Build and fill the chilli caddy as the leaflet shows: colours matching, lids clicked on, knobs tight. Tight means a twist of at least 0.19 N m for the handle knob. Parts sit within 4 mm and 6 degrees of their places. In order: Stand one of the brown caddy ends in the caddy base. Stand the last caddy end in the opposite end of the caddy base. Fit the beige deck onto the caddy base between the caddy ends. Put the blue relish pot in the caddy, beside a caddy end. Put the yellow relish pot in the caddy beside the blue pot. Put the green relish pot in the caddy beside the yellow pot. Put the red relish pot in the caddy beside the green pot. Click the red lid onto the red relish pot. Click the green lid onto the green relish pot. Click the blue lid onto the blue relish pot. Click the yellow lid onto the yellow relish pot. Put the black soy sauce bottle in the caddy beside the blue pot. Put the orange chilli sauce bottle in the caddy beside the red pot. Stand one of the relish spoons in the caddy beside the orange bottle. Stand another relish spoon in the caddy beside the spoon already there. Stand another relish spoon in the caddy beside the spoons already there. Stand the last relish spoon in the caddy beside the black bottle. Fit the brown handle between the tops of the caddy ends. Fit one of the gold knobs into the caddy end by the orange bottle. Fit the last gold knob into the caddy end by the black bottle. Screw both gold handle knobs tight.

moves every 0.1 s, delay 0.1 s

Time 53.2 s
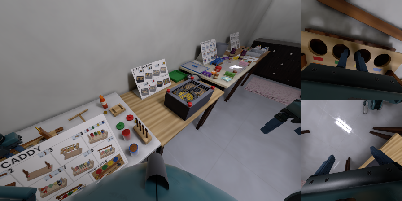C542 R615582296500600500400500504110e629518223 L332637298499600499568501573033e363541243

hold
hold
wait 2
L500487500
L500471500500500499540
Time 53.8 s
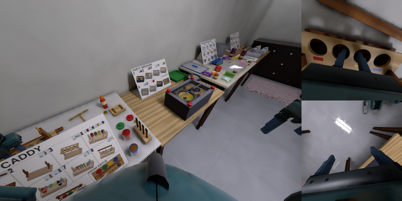C542 R615582296500600500400500504110e629518222 L332635298499600499568501573035e363541241

L500454500
L500443500
L500437500
L501435500
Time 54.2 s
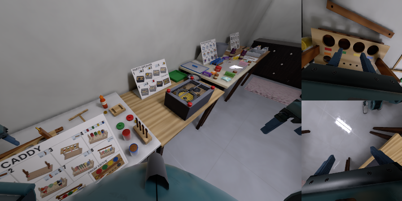C542 R615582296500600500400500504110e629518223 L332612298499600500568501573064e363542231

L508436501500498499500
L518439501500496499500
L534448502500493499500
L548458503500489498500
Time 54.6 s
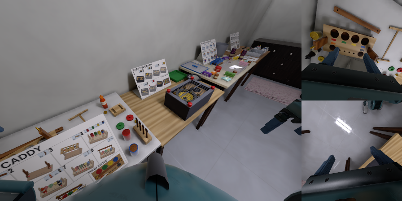C542 R615582296500600500400500504110e629518223 L337589298499600501565500576075e363542228

L557470503499487497500
L563479503499486496500
L566486504500485496500e500502503
L567490504500485497500e499501505
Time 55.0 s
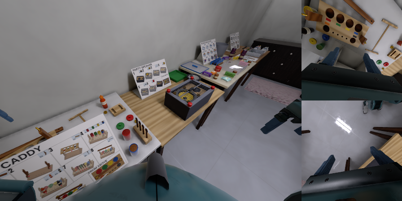C542 R615582296500600500400500504110e629518223 L364577299503600501547498588075e363542226

L568493504500485497500e499499511
L568494503499485496500
L568494503499485495500
L569495503499485496500
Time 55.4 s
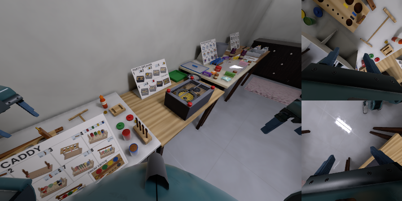C542 R615581296500600500400500504110e629518223 L392574300506600503527496596075e363540232

L569495503499485496500
L569495504499485496500
L569495503499484496500
L569495503499484496500e510480550
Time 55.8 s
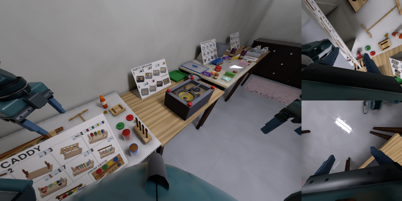C542 R615581296500600500400500504110e629518223 L420571302509600504504496600075e364535248

L568496502499485495500e515476551
L568496503499485495500e522475555
L569501502498485496500
L568507502498485496500
